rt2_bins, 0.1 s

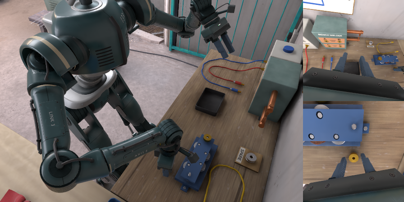R 433 -163 28, 1 0 -100, 25 -97 0, 44. L 461 250 280, 69 -14 -71, -20 -98 0, 38. Base. Camera 596 -517 768, -37 59 -72, 86 52 -2

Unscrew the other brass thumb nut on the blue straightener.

0 128 128 136 129 128 90 152 128 128 128 128 128 128 167 128 128 128
